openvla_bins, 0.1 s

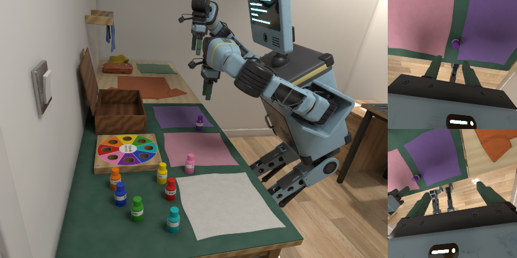R 10 -392 1304, -11 89 44, -19 -46 87, 110. L 55 -150 1154, -10 89 44, -19 -46 87, 50. Base. Camera 551, 11 -89 -44

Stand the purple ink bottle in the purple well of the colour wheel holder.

128 128 128 128 128 128 255 124 138 135 128 128 128 116 128 128 128
